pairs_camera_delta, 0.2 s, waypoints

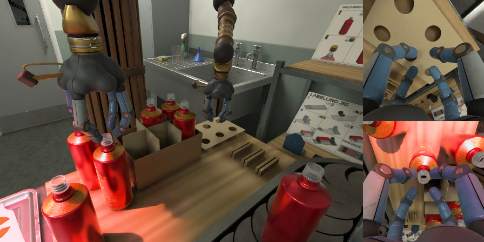R -190 19 465, -1 87 49, 15 -48 86, 42, tips 0 -31 178, 31 0 179, 0 31 178, -31 -1 178. L 162 -21 884, -1 87 48, -59 -40 70, 42, tips 0 30 179, 30 0 179, 0 -31 179, -31 0 179. Base. Camera 519, 1 -87 -49

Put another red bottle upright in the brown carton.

R: position x=+1 y=+18 z=+10 rotation rx=-0.1 ry=+0.0 rz=-0.1 grip=-3 thumb thumb_x=+0 thumb_y=+2 thumb_z=+0 index index_x=-2 index_y=+0 index_z=+0 middle middle_x=+0 middle_y=-2 middle_z=+0 ring ring_x=+2 ring_y=+1 ring_z=+0 | L: position x=+0 y=+0 z=+0 thumb thumb_x=+0 thumb_y=+0 thumb_z=+0 index index_x=+0 index_y=+0 index_z=+0 middle middle_x=+0 middle_y=+0 middle_z=+0 ring ring_x=+0 ring_y=+0 ring_z=+0 | base forward=+0 left=+0 turn_left=+0.0
